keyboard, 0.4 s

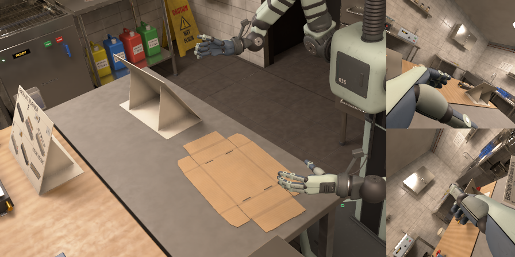R -51 644 1351, -56 -13 -82, -83 9 55, 0, tips 54 80 67, 19 68 88, 4 71 93, -11 66 89. L 165 804 894, -57 7 82, 82 13 56, 81, tips 13 10 103, 18 -89 104, 3 -89 105, -11 -90 102. Base. Camera 1090, -8 58 81, 99 14 0

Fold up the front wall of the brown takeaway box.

L> a27 f41 w58 k24 e5 l1
